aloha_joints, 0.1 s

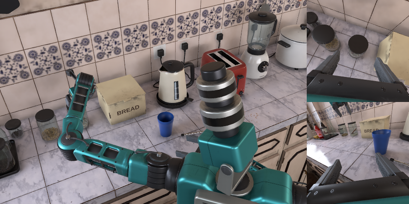R joints 41 8 -70 95 -121 21 -18, 387 227 83, 18 97 -17, 98 -18 0, 94. L joints 71 92 -58 77 -117 74 40, 406 726 217, 35 50 -79, 81 -58 0, 94. Torso joints 231. Camera -541 2 1060, 74 28 -61, 33 -94 -4
[1.240, 1.602, -1.009, 1.346, -2.033, 1.287, 0.705, 1.00, 0.707, 0.141, -1.230, 1.652, -2.108, 0.372, -0.312, 1.00, 0.231]

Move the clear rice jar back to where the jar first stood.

done
